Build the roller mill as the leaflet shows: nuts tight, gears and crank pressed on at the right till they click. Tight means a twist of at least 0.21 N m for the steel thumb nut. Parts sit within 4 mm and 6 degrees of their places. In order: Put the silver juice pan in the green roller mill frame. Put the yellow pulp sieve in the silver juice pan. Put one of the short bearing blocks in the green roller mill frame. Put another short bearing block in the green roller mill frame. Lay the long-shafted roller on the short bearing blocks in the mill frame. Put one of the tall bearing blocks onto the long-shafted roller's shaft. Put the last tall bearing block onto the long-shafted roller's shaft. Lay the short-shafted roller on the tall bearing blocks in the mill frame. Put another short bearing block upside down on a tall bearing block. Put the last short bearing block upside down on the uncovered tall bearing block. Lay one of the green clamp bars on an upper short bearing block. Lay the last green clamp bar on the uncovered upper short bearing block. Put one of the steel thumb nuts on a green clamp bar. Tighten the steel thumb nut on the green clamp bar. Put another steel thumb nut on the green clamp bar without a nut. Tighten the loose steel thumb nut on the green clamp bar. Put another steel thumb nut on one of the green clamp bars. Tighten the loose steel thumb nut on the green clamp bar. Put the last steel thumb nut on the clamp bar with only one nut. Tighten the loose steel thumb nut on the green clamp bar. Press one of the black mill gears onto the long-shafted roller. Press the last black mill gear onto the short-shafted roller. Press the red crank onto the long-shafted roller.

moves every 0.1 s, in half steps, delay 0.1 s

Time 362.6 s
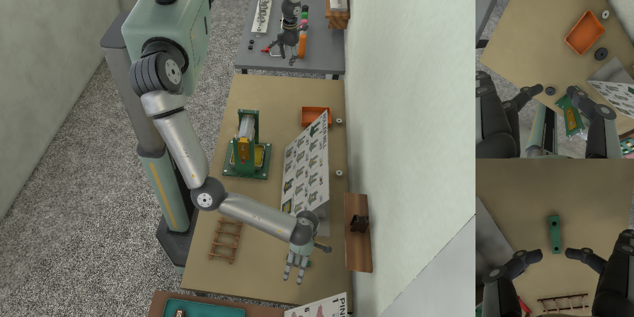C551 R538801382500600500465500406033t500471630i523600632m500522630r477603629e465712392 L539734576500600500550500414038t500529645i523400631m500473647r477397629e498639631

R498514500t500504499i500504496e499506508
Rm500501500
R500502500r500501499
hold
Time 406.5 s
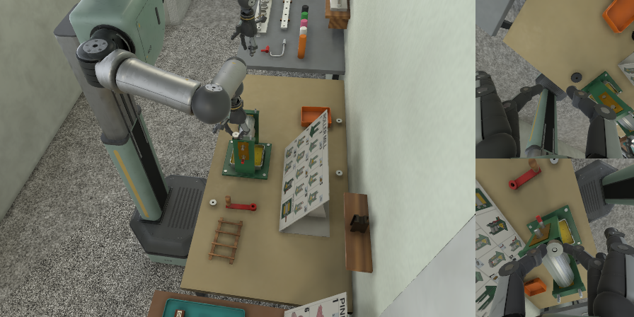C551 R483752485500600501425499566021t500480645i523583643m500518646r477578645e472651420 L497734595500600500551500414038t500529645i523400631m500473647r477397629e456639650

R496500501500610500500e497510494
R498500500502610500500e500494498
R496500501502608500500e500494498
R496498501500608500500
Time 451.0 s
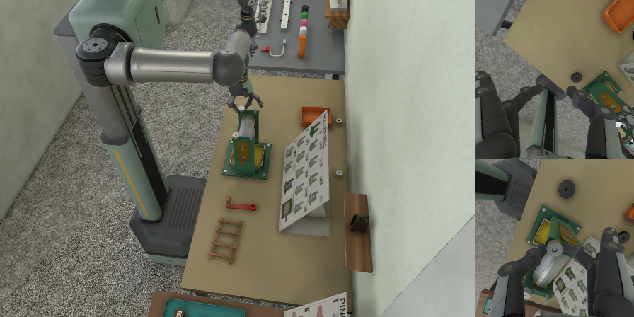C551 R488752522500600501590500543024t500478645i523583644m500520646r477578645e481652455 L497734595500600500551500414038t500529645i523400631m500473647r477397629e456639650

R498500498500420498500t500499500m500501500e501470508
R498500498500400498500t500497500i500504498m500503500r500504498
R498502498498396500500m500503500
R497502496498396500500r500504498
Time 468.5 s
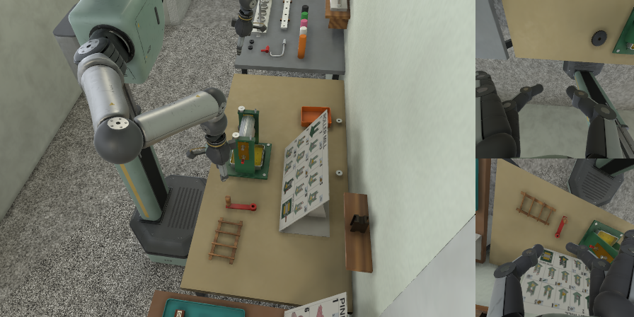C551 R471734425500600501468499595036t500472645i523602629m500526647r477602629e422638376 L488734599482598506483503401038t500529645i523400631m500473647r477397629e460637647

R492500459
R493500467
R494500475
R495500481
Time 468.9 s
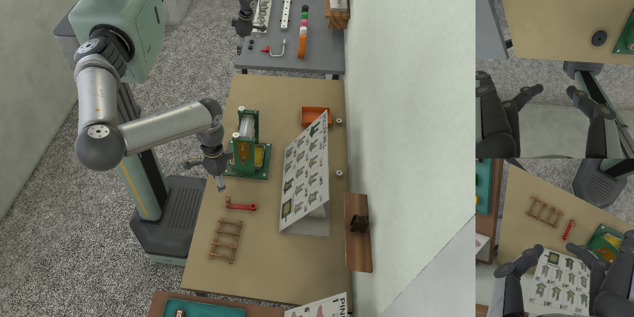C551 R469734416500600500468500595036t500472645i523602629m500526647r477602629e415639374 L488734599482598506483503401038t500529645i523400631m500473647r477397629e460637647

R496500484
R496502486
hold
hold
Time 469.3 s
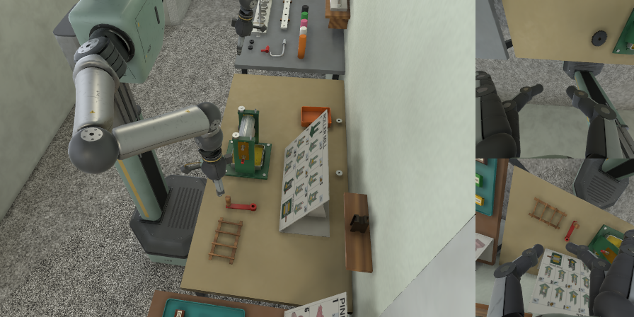C551 R469734413500600500468500595036t500472645i523602629m500526647r477602629e413640373 L488734599482598506483503401038t500529645i523400631m500473647r477397629e460637647

hold
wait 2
L498502502
hold
hold
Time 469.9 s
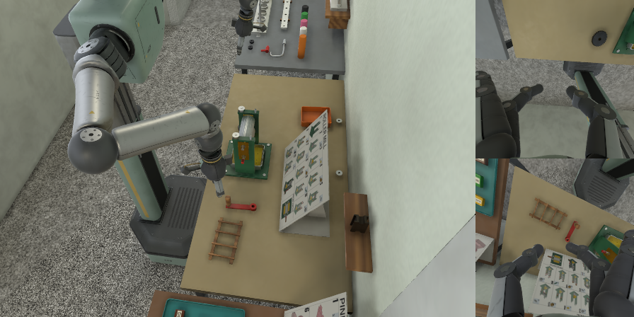C551 R469734413500600500468500595036t500472645i523602629m500526647r477602629e413640373 L488734599482598506483503401038t500529645i523400631m500473647r477397629e460637647

hold
B502499499
B509494495
B519488490
B530482484
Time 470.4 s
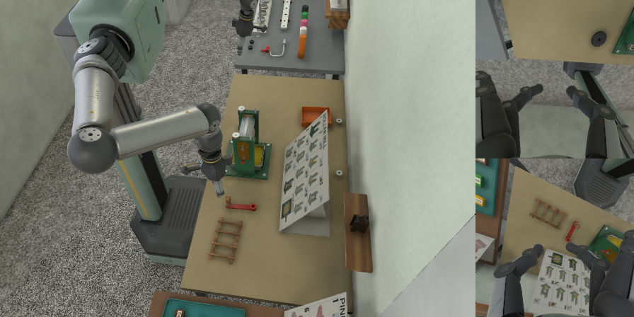C551 R469733411501600500469500595036t500472645i523602629m500526647r477602629e414640370 L490734597483598506482503402038t500529645i523400631m500473647r477397629e465637643

R505508493 L507502493 B538477479
B544473476
B548470474
B552468472
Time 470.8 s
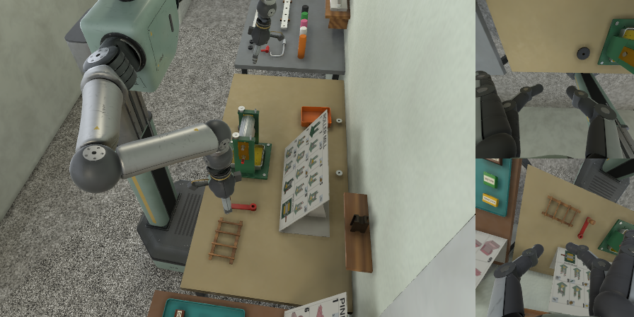C551 R478734392500600500475500597036t500472645i523602629m500526647r477602629e420640354 L512734576483598507476503403038t500529645i523400631m500473647r477397629e490637623

B552468472
B550469473
B547471474
B541474477
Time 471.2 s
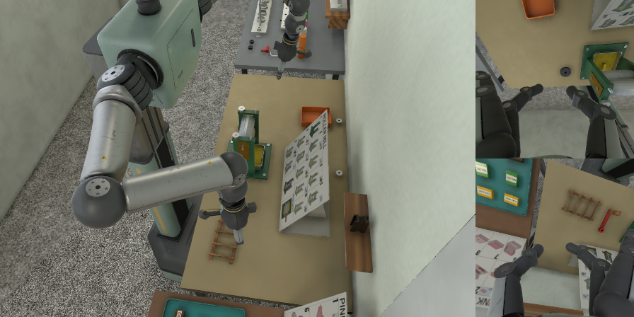C551 R487734367500600500483500599036t500472645i523602629m500526647r477602629e426640335 L536734548483598509468503405038t500529645i523400631m500473647r477397629e518637597

B533479481
B525485486
B516491491
hold
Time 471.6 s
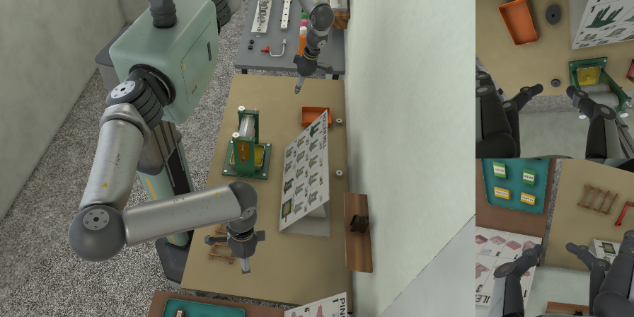C551 R490734351500600500489500599036t500472645i523602629m500526647r477602629e427640324 L549734529484598510463503407038t500529645i523400631m500473647r477397629e531637582

hold
hold
hold
hold
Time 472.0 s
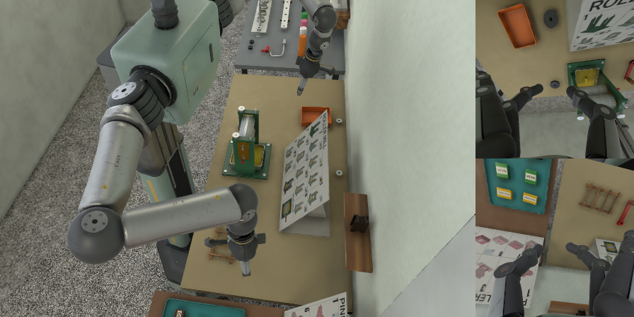C551 R490734352501600500489500599036t500472645i523602629m500526647r477602629e427640324 L549734530484598509463503407038t500529645i523400631m500473647r477397629e531637582

hold
hold
hold
hold
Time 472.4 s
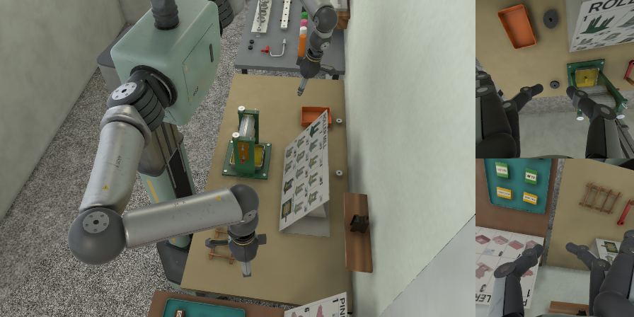C551 R491734351500600500489500599036t500472645i523602629m500526647r477602629e428640324 L549734529484598510463503407038t500529645i523400631m500473647r477397629e531637582

hold
Lt500512500i500498498m500492500r500505504
Lt500516501i500505504m500490501r500509507
Lt500516500i500507506m500490501r500509507
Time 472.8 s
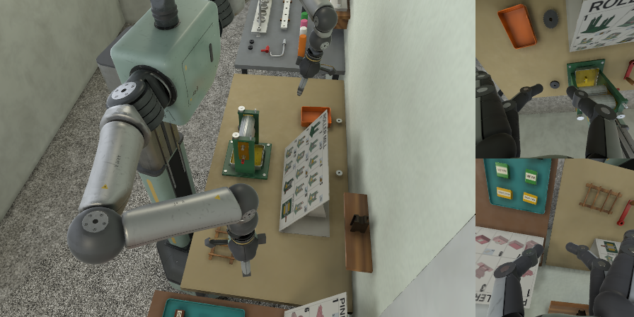C551 R491734351500600500489500599036t500472645i523602629m500526647r477602629e428640324 L549734529484598510463503407046t500533645i523400632m500470647r477400631e531637582

Lt500516500m500490501r500509507
Lt500513499i500502502m500490500r500510506
Lt500510500i500502502m500490500r500510506
Lt500508500m500489500r500510506
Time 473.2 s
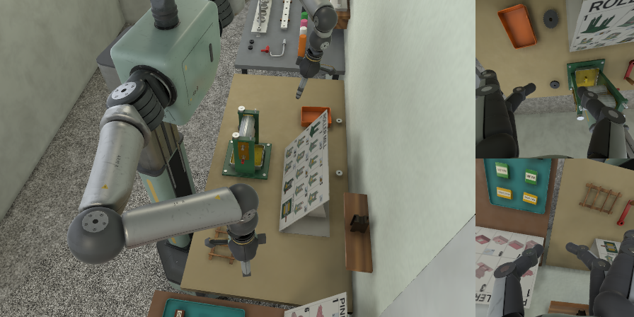C551 R491734351500600500489500599036t500472645i523602629m500526647r477602629e428640324 L549734529484598510463503407075t500550645i523407637m500458648r477412639e531637582

Lt500506500m500489499r500509505
Lt500506500i500502501m500489499r500506503
Lt500505500i500503502m500489498
Lt500505500i500504502m500489498
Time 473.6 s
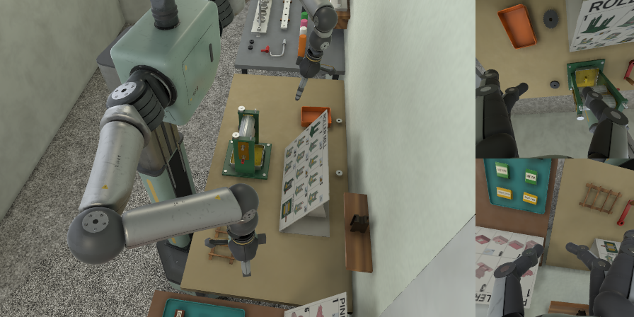C551 R491734351500600500489500599036t500472645i523602629m500526647r477602629e428640324 L549734529484598510463503407095t500557645i523410639m500445647r477421645e531637582

Lt500505500i500504502m500490498
L499502503500496500500
L505510513505472496500t500504500i500504502m500495499
L514520525509446495500t500506500i500505502m500496500
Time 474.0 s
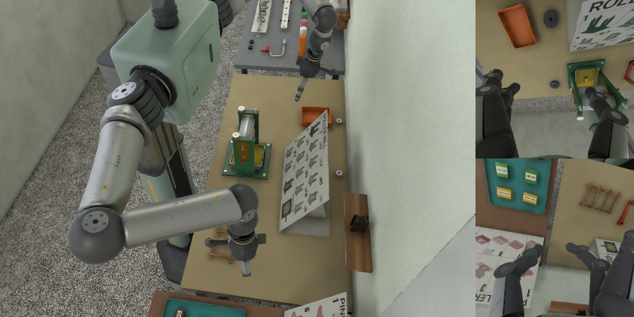C551 R491734351500600500489500599036t500472645i523602629m500526647r477602629e428640324 L550734529484598509466504406110t500562645i523415642m500434645r477422645e531638583

L519528531512428493500m500496500
L523532536514420492500i500504502m500497500
L521534537513416491500i500504502m500496499
L521534537513414491500i500504501m500496499e492510507
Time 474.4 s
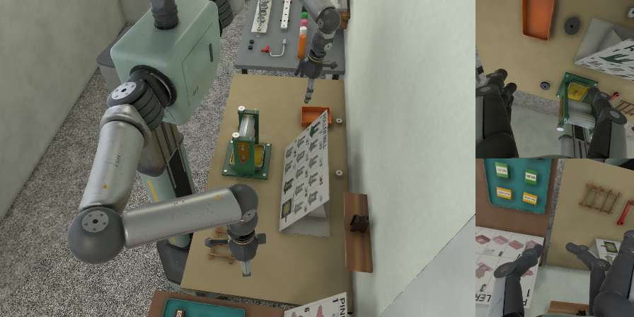C551 R491734351500600500489500599036t500472645i523602629m500526647r477602629e428640324 L554740537484598510521513403120t500567645i523420644m500429645r477422645e529641585

L523532536513414491500m500496499e495508504
L523532536513416491500i500502500m500497500e497506503
L523534536513414491500i500504501m500497500
L524536534513414491500i500505501m500497499
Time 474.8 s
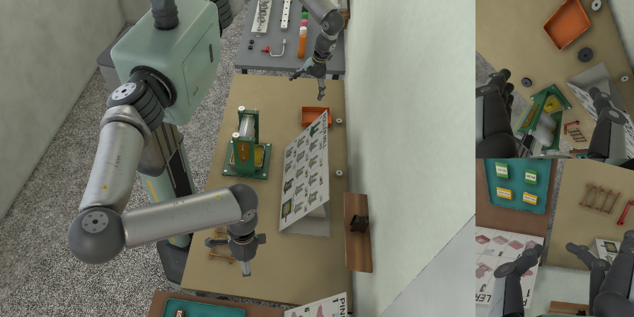C551 R491734351500600500489500599036t500472645i523602629m500526647r477602629e428640324 L559747545484598509576518438125t500567645i523424645m500425644r477422645e529643585

L524538529516414492500m500496499
L526540524514416492500i500504501m500496499
L528542517513416491500
L528544511513414491500m500496499
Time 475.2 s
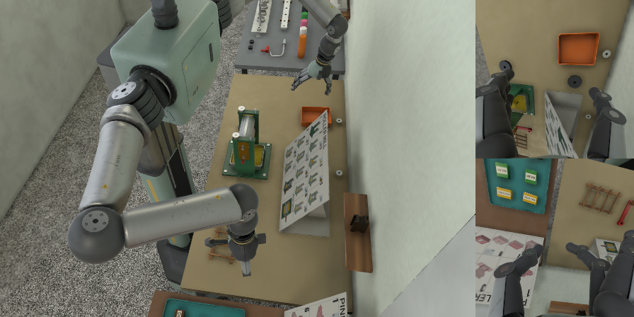C551 R491734351500600500489500599036t500472645i523602629m500526647r477602629e428640324 L565755551484598509599517499126t500567645i523429646m500420643r477422645e531647583

L527544503513414491500m500496499e527516475
L526544494513414491500m500496498e527516470
L526544484515414490500m500495498e528522466
L524544478513414491500m500496498e531526463
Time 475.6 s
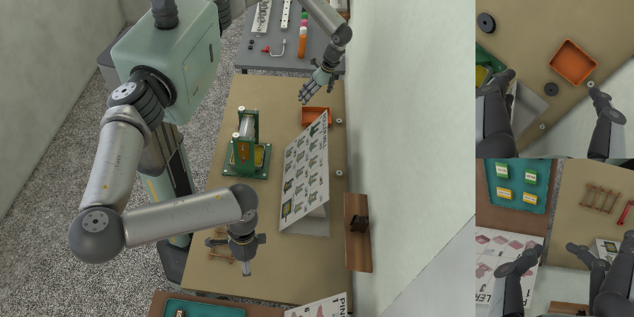C551 R491734351500600500489500599036t500472645i523602629m500526647r477602629e427640324 L571765550484598510579507561126t500567645i523430647m500415641r477422645e537651576

L522540472513414491500
L519538471513414491500
L520540469513414491500
L518540469513414491500
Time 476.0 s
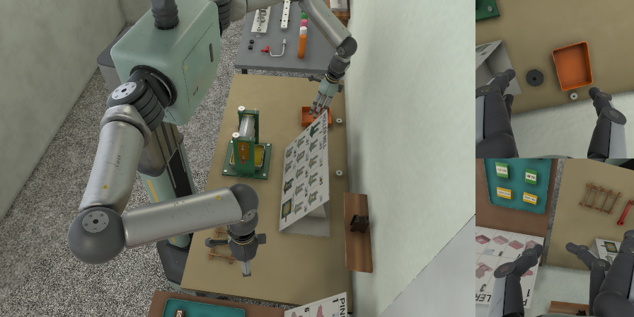C551 R491734351500600500489500599036t500472645i523602629m500526647r477602629e428640324 L576774544484598510526495596126t500567645i523430647m500412640r477422645e542658568

L516542470513414491500
L517542472513414491500
L514544475512418491500e512536463
L512546480512422491500e508534465
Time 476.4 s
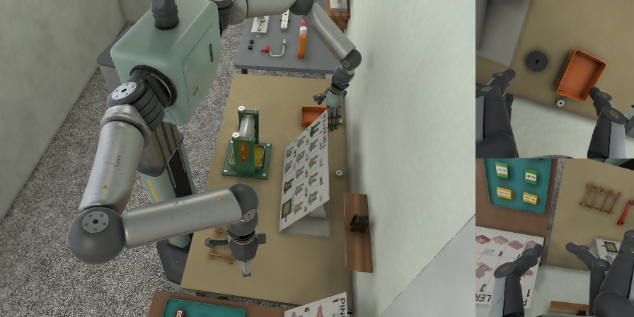C551 R491734351500600500489500599036t500472645i523602629m500526647r477602629e427640324 L581783538484598510462485591126t500567645i523430647m500412640r477422645e545667560

L506544489509440495500
L503540492505464496500
L501534497503484497500
L499530498
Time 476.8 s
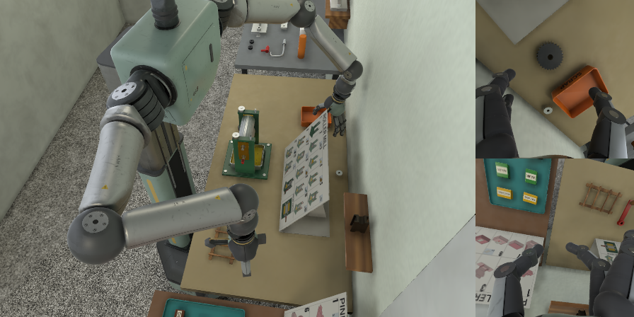C551 R491734351500600500489500599036t500472645i523602629m500526647r477602629e427640324 L582792535484598510430482569126t500567645i523430647m500412640r477422645e545673554

L498524501
L498520501
L500516500
L498514501
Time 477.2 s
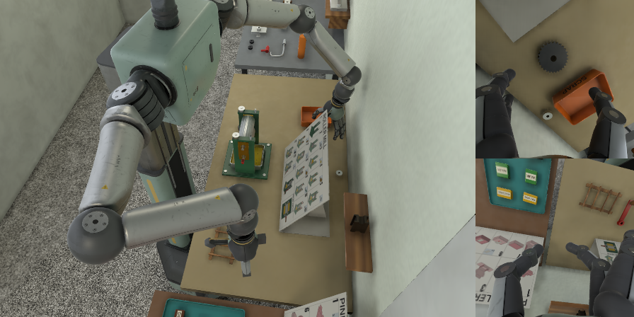C551 R491734351500600500489500599036t500472645i523602629m500526647r477602629e427640324 L582797535484598510429482568126t500567645i523430647m500412640r477422645e545676552

L496510501
L498504501
hold
hold
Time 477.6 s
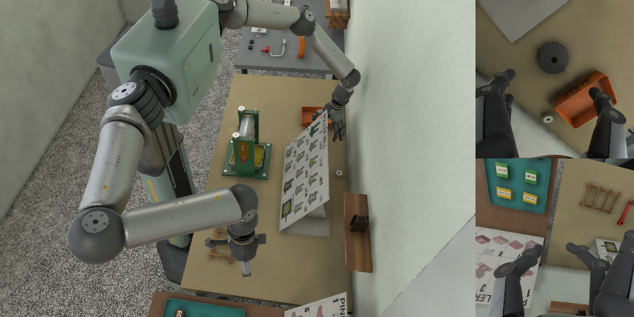C551 R491734351500600500489500599036t500472645i523602629m500526647r477602629e427640324 L582798535484598510429482568126t500567645i523430647m500412640r477422645e545677551

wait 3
Le503492497
Le508484493
Le511480489
Le512478487
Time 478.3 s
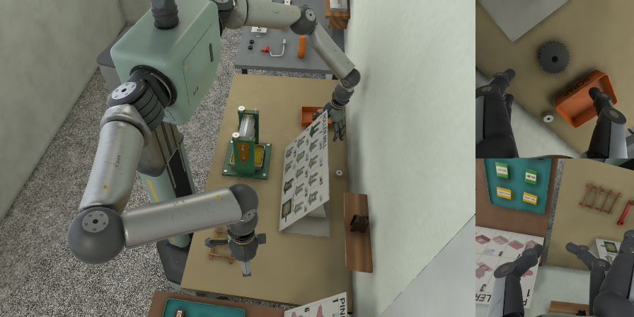C551 R491734351500600500489500599036t500472645i523602629m500526647r477602629e428640324 L582798535484598510429482568126t500567645i523430647m500412640r477422645e547674550

Le512478487
L496500501e512480487
L497500503e510482488
Le505488492
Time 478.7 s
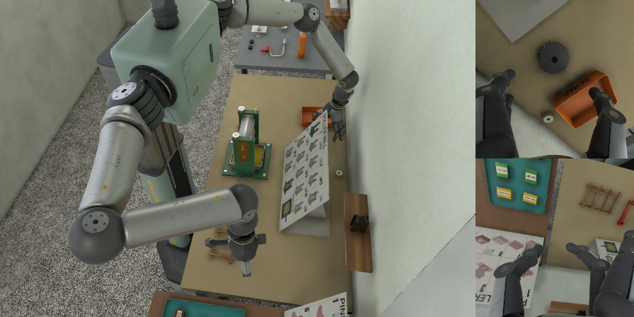C551 R491734351500600500489500599036t500472645i523602629m500526647r477602629e428640324 L582798535484598510429482568126t500567645i523430647m500412640r477422645e549670547

hold
hold
L499504485
L499508468e499518485
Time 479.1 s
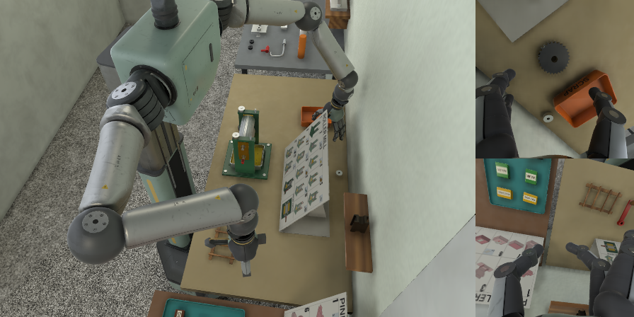C551 R491734351500600500489500599036t500472645i523602629m500526647r477602629e428640324 L582798535484598510429482568126t500567645i523430647m500412640r477422645e550670546

L500508461e498524484
L501508463e497522482
L500506461
L501506463
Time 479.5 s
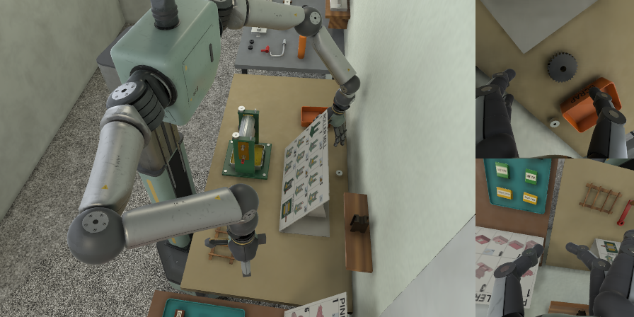C551 R491734351500600500489500599036t500472645i523602629m500526647r477602629e428640324 L583800527484598510429482569126t500567645i523430647m500412640r477422645e549674542

L498506462
L498506462
L498504460
L499504458
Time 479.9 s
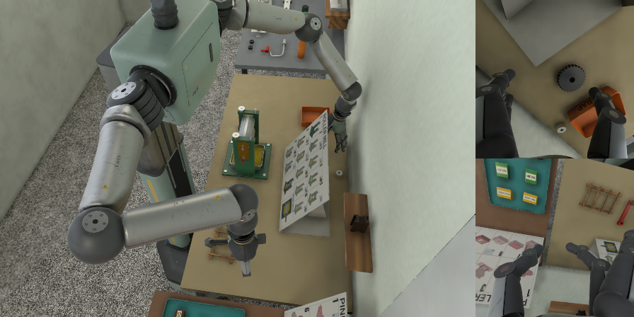C551 R490734352500600500489500599036t500472645i523602629m500526647r477602629e428640324 L582801519484598510429482568126t500567645i523430647m500412640r477422645e550676536

L497504458
L496504456
L497504458
L496504456
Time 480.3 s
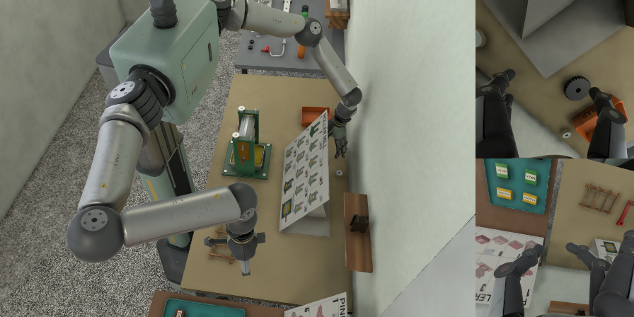C551 R490734352500600500489500599036t500472645i523602629m500526647r477602629e428640324 L581801511484598510429482568126t500567645i523430647m500412640r477422645e550678532

L498502456
L502504499
hold
hold
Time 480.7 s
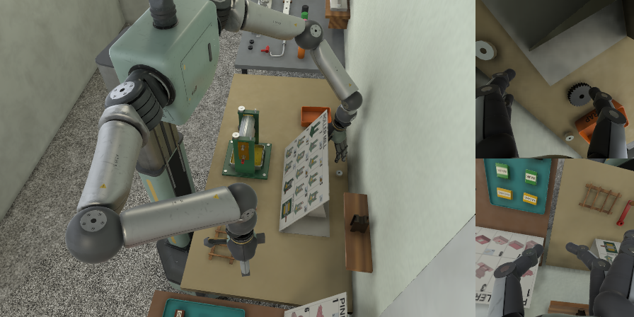C551 R490734351501600500489500599036t500472645i523602629m500526647r477602629e428640324 L580801508484598510429482568126t500567645i523430647m500412640r477422645e550678530

hold
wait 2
L494504500
L488504502
L483502506
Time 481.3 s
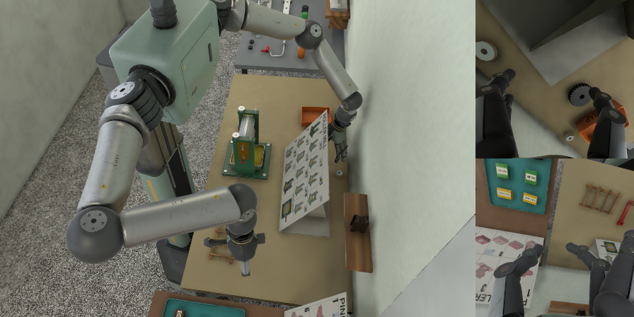C551 R490734351500600500489500599036t500472645i523602629m500526647r477602629e428640324 L580802507484598510430482569126t500567645i523430647m500412640r477422645e550678532

L485500506
L491500504
hold
hold
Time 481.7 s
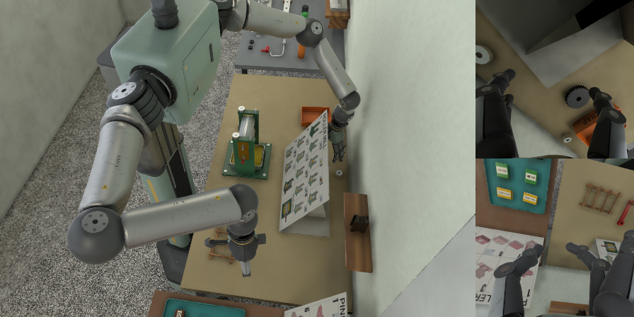C551 R490734351500600500489500599036t500472645i523602629m500526647r477602629e427640324 L578801508484598510429482568126t500567645i523430647m500412640r477422645e550677533

L499502503
L501498515499500498500
L504494526
L505494530
